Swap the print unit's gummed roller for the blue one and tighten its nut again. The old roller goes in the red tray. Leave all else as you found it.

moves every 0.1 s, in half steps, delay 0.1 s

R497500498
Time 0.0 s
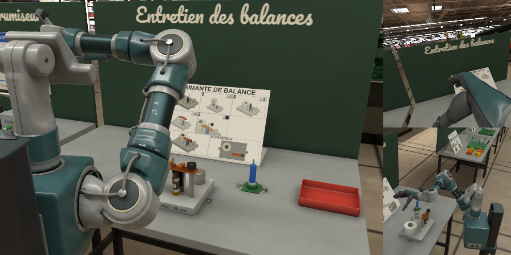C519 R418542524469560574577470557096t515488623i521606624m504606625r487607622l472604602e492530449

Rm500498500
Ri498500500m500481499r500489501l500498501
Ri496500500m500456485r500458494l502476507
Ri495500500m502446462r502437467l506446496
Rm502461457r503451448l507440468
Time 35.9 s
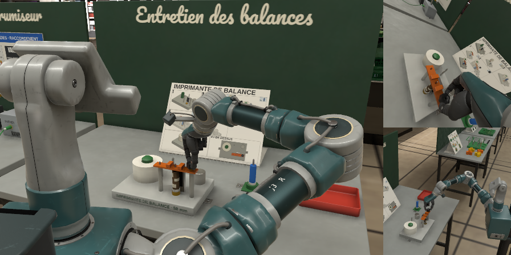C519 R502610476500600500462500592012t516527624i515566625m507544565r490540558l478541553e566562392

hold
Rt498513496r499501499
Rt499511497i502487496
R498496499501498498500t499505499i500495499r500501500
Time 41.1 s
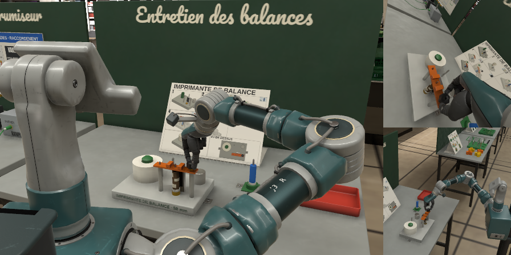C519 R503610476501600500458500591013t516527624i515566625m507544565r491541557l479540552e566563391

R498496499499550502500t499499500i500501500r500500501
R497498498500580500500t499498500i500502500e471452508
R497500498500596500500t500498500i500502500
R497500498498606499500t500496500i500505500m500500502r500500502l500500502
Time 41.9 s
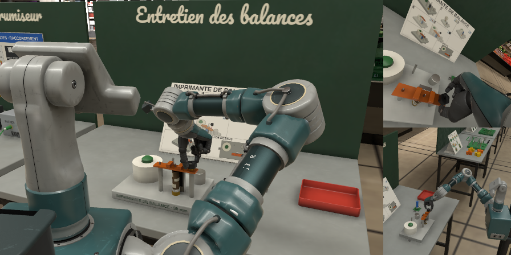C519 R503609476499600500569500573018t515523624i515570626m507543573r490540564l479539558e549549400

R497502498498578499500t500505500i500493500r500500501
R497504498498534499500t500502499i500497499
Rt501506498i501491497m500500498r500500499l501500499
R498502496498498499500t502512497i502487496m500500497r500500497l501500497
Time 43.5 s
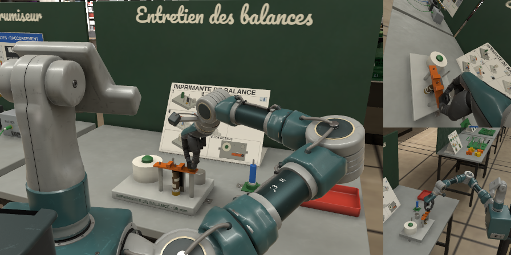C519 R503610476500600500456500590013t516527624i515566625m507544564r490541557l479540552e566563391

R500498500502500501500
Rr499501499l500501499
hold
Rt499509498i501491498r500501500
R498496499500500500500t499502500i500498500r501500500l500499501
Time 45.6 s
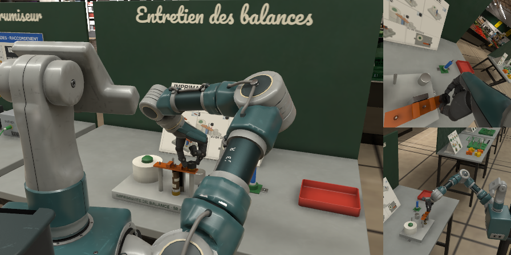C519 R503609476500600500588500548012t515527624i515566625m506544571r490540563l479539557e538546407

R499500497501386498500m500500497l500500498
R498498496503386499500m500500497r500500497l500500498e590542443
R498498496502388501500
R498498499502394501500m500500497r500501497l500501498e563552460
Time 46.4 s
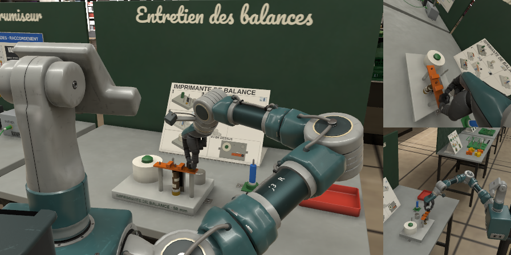C519 R503610476500600500460500592013t516527624i515566625m506544565r490541557l479540552e565561391

R498494499500532500500i500502500e492478497
R497496498500570500500t499499500i500502500
R495498497500590500500t499498500i500502500
R497500498500602500500t500497500i500503500e448448531
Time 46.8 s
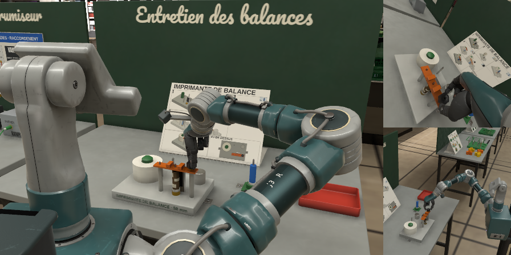C519 R503609476500600500489500599016t516525624i515569625m506544567r490540559l478539553e564558391

R497500501500608500500r500500501
R496500500500612500500t500498500m500500504r500500503l501500502e415454553
R497500498498614499500t499505500i500495500m500500508r500500507l501500506
R498500499498616499500t499505500i500495500e403478560
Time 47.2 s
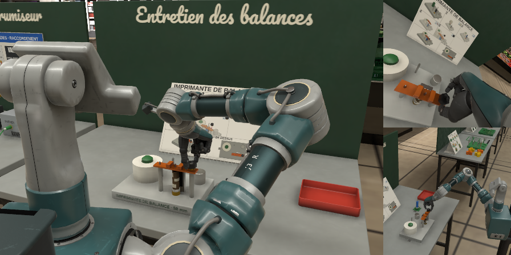C519 R503609476499600501563500578020t516523624i515572625m506544569r490540561l479539555e551548399

R497502498498594499500i499495500m500500503l500500504
R497502498498550499500t501499500i500495500
Rt500502499i500496499
Rt501508498i501492497m500500498r500501499l500500499
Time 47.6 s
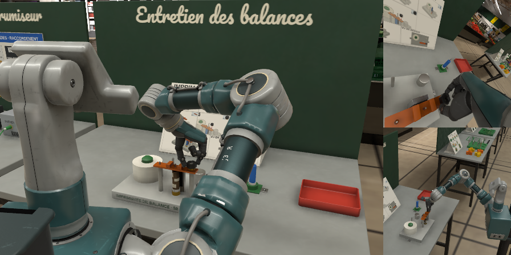C519 R503609477500600501594500535015t515525624i515567626m506543574r490540566l479539560e536545408

R498502496498480499500t501514497i502488497m500500497r500500497l500500497
R497500498500436500500t501515497i502488497m500500497l501500497
R498498496500400500500i502487497m500500497r500500497e579512450
R499500497503388499500t501512497i502486496m500500497r500500497l501501498
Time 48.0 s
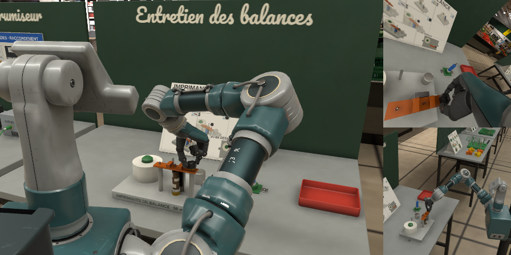C519 R503609476500600500579500561012t515528624i516566625m506544571r491540563l479539557e541546406

R498500499503388499500t500513497m500500497l500500498e589538445
R498498499500388500500m500500497r500500497l500500498
R498498499500394500500m500500497l500500498e566550459
R498498499502402501500t499513496m500500497r500501497l500501498
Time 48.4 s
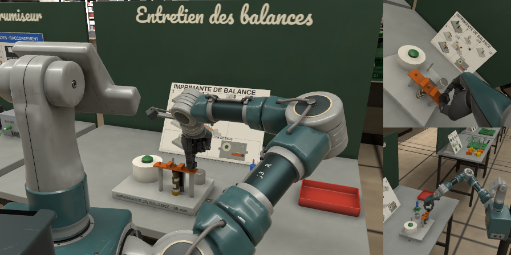C519 R503609476500600499509501600012t516527624i516566625m506544567r491540560l479540554e558553395

R498498499504410500500t499511497i501488497
R500496500503438502500t500505499i501494499m500501500r499500500
R500494500502474501500t501500500i501500500m500500502r500499502l500499501
R498496499500520500500t499499500i500501500e494484498
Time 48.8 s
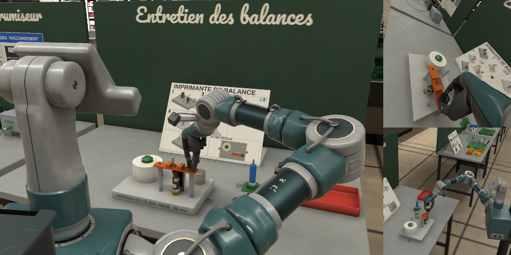C519 R503609476500600500457500590013t517527624i516567626m506544565r490540558l479540553e566562391

R497496498499560502500t499499500i500502500
R495498497499584502500t499498500i500502500
R497500498500594500500t500496500i500504500e453450525
R498500499498596499500t500496500i500504500m500500503r500500502l500500502
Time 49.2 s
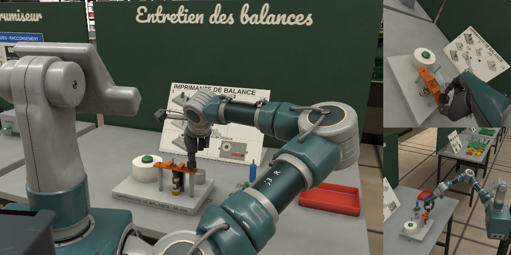C519 R503609476499600500500500600017t516524624i516569626m506544567r491539560l479539554e563557391

R498500499498596499500t499500500i499500500m500500508r499501506l500500506e431456542
R498500499498596499500t499506500i499495500r499501506
R497500498498596499500
R497502498498572499500t500505500i500494500e438484539
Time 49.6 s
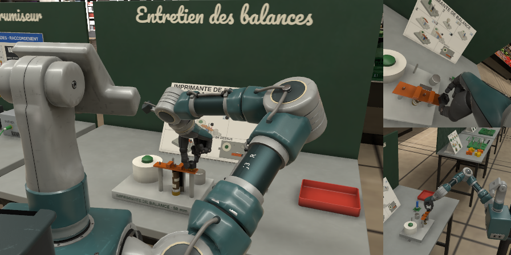C519 R503609476500600501565500576016t515525625i515569626m507543574r490540565l478539559e549547399

R497504498498534499500t501500500
Rt502506498i501493498m500500499l501500499
Rt502512497i501489497m500500497r500500497l501500497
R497502498500476500500t502516496i502485496
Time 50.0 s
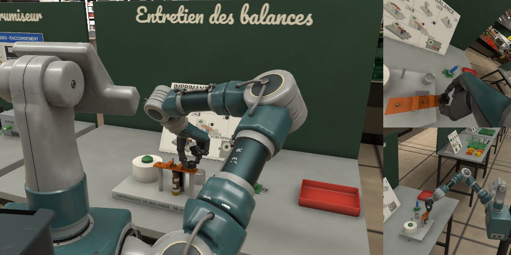C519 R503609476500600500581500559014t515526624i515566626m507544574r490540566l479539559e542545404

R497502498500438500500i502486496m500500497r500500497l501500497
R499500497500412500500m500500497r500500497l501500498e572524458
R498500499501406498500m500500497l500500498
R497500498503404499500t499514496m500500497r500500497l500500498
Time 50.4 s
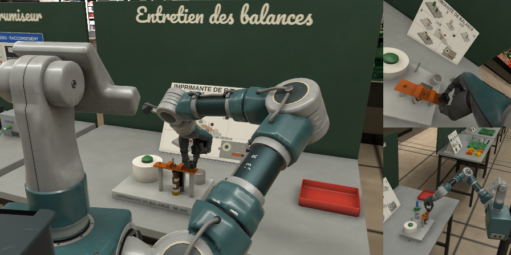C519 R503609476500600500546500589013t517527624i515566625m507544570r490540562l479539556e550548399

R497500498502404501500e565550461
R498500499502406501500m500500497r500501497l500501498
R498498499502408501500
R498498499502428501500m500500497r500501498l500501498
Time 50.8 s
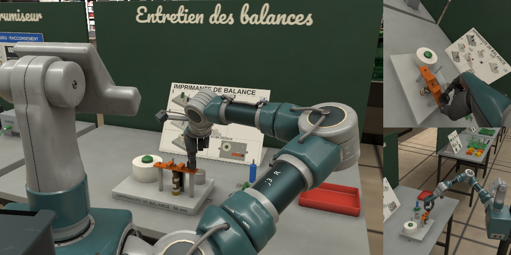C519 R503609476500600500479500598012t516527624i515566625m507544566r490541558l479540553e563557391

R498498499502464501500
R498498499
Rm500501498r500501499l500501499
hold
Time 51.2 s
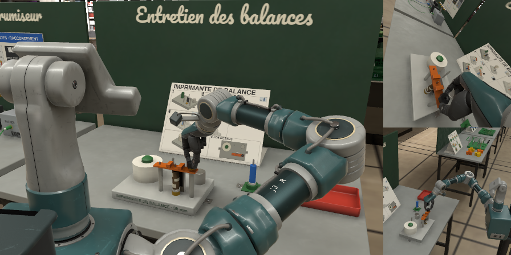C519 R503609476500600500456500590013t516527624i515566625m507544563r490541557l478541551e566563391

hold
Rt499511497i502489497r500501499
R498496499501506498500t500504499i501496499r499500500e497490498
R498496499500536500500t500499500i500501500r500499500e489472498
R497496498500570500500t500499500i500501500
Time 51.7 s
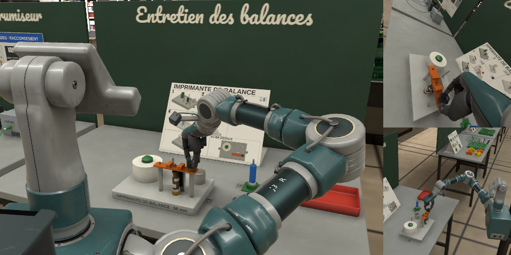C519 R503609476500600500460500592014t516526624i516567625m507545562r490542556l478542551e566562390

R495498497498590499500t500499500i500502500
R495500497498602499500t501498500i500502500e443446530
R496500500498608499500t500496500i500505500m500499502r500500502l500499501
R498500499498612499500m500499506r500498503l501498503e416454551
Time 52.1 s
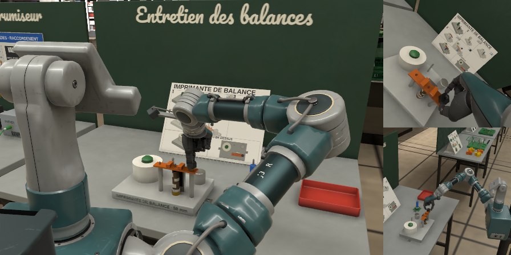C519 R503609476499600500527500596018t516524624i516570626m507545562r490541556l478542551e558552394

R498502499498614499500t499505500i500495500m499499512r500499509l501498508
R498500499499614497500t499505500i499495500e404478558
R497502498499594497500t499505500i499494500
R496502495498550499500t500499500i500494500l500500502
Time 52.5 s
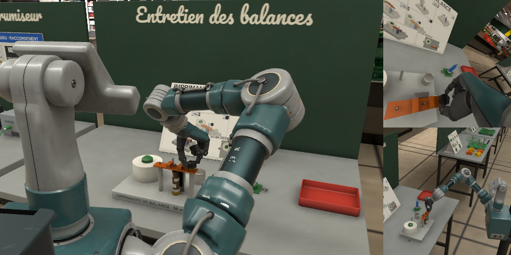C519 R503609477500600501588500547015t514525625i515568626m506543574r490540565l479539559e540544404

R499504494t501501500i500498500
R500502496498502499500t501506499i501493498m500500499l500500499
R498502496498480499500t501512497i501489496m500500497r500500497l500500497
R497500498500436500500t501516496i502486496l501500497e547502470
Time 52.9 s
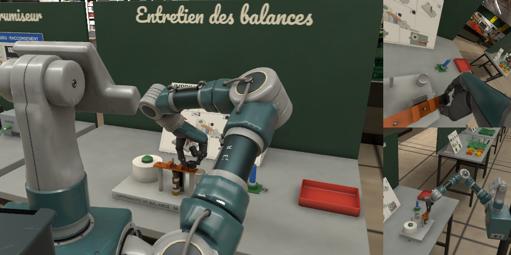C519 R503609476500600500593500536014t515525625i515566626m506543574r490540565l479539559e535544408

R498498496500400500500i502485496m500500497r500500497l501501497
R498498496501388498500m500500497r500500497
R497498498503386499500m500500497r500500497l500500498e591538446
R497498498502388501500t498513497m500500497r500500497l500500498
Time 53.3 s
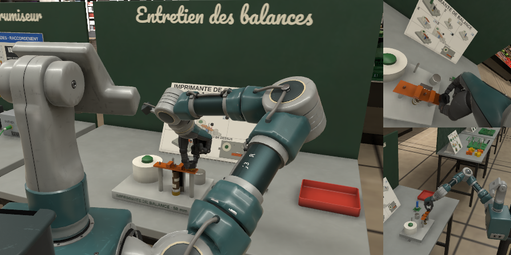C519 R503609476501600500548500588012t517527624i515566625m506544570r490540561l479540555e549547399

R499498497502394501500
R498498499502402501500t498513496m500500497r500501497l500501498e553554472
R498498499502410501500
R498498499502412501500m500500497l500501498e528564501
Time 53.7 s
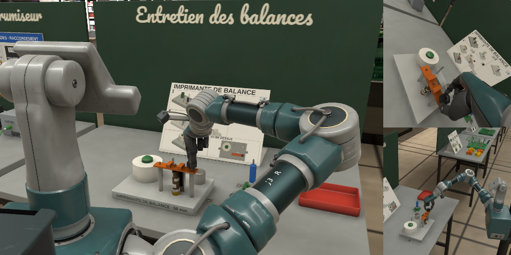C519 R503609476500600500475500597013t515527624i515566626m506544566r491541558l479541553e563557391

R500498500502410501500m500500497r499501499e520590520
R502498501502420501500e507586530
R500500500502452501500t501514497m500501499r499501499
R498500499
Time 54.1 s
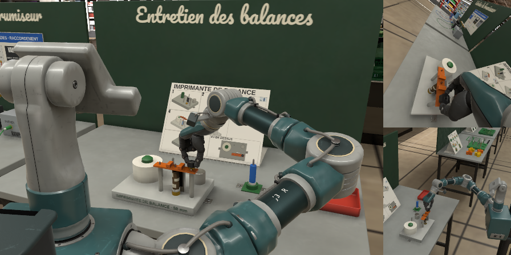C519 R503609476500600501425500566013t515527624i515566626m506544563r490542557l478541551e567572394

hold
hold
hold
R498496499
R498494499
